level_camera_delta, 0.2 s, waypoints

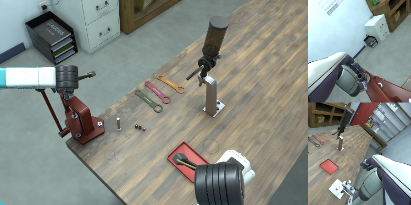R 196 648 247, 0 100 0, 68 0 73, 93, tips 15 -10 122, 21 103 119, 4 105 123, -13 105 119, -28 101 98. L -281 879 665, 0 100 0, 59 0 -81, 31, tips 16 -24 122, 21 -70 122, 4 -71 122, -13 -65 120, -27 -67 108. Camera 1085, 5 81 58, 100 -6 0

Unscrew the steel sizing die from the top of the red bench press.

R500500500500500500500 L500500500499555499502t499501500i500499501m500500501r500495500l500494500
